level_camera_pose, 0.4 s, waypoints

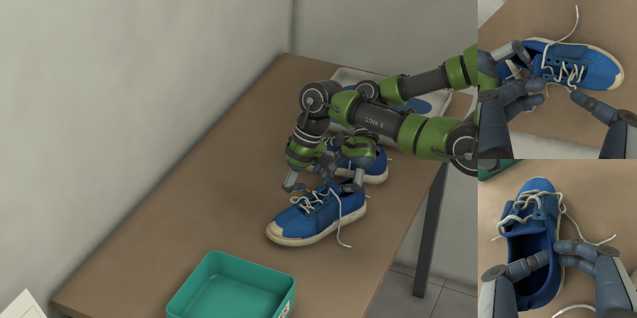R 203 1160 1466, -58 75 -33, -48 1 88, 1, tips 0 -13 125, 12 3 128, -12 7 130. L 152 1089 1406, 20 94 29, -75 33 -57, 34, tips 0 26 129, 12 -25 131, -12 -25 131. Base. Camera 1213, -1 59 81, 100 1 0
R551790616442575467452501588001t500500500i500500500m500500500 L538772601520594529425533443034t500500500i500500500m500500500 B500500500

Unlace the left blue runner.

R551792616442575468451500587000t500513493i500492496m500489494 L535771605536591520424541449033i500501500
